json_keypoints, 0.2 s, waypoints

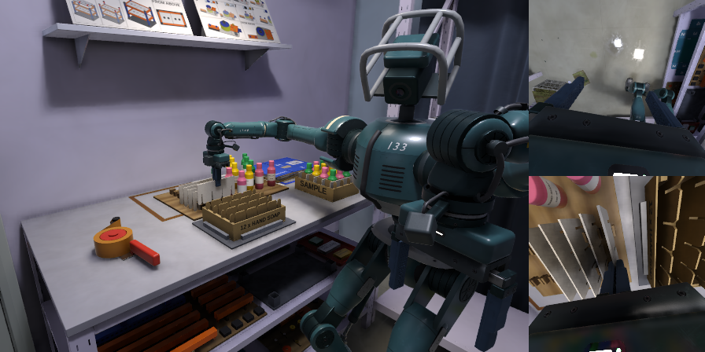R 389 -536 116, 0 -1 -100, -29 96 -1, 2. L 426 406 239, 0 0 -100, 0 -100 0, 110. Base. Camera 774 610 512, -44 -85 -29, -89 46 0
{"right": {"points": [388.4, -535.5, 235.6, 391.7, -546.4, 115.6, 385.4, -525.9, 115.5]}, "left": {"points": [426.0, 405.7, 359.3, 426.1, 340.8, 239.3, 425.9, 470.8, 239.4]}, "base": [0.0, 0.0, 0.000]}

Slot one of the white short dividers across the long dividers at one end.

{"right": {"points": [395.4, -508.8, 279.9, 400.3, -517.3, 159.9, 390.2, -500.0, 159.9]}, "left": {"points": [426.0, 405.9, 359.3, 426.1, 340.9, 239.3, 426.0, 470.9, 239.3]}, "base": [0.1, 0.0, 0.001]}
